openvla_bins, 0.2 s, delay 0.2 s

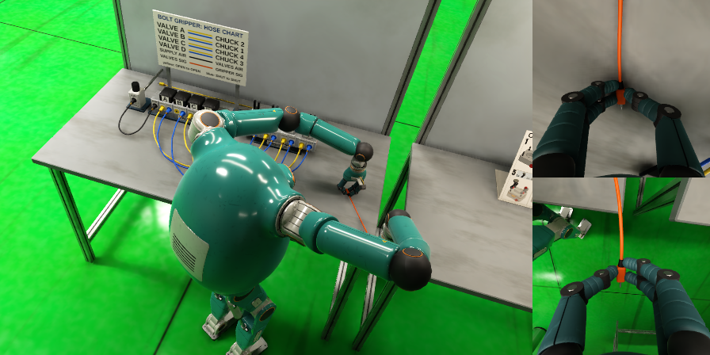R 369 290 1434, -8 69 72, 99 15 -3, 6, tips 0 -12 144, 12 10 146, -12 11 146. L 330 56 1743, -9 63 77, -97 11 -21, 6, tips 0 12 145, 12 -11 146, -12 -12 146. Base. Camera 1293, 8 -68 -73

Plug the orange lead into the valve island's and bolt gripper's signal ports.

128 128 128 128 128 128 0 128 128 128 128 128 128 128 128 128 128 128 128 128 128 128 0 128 128 128 128 128 128 128 128 128 128 128 128
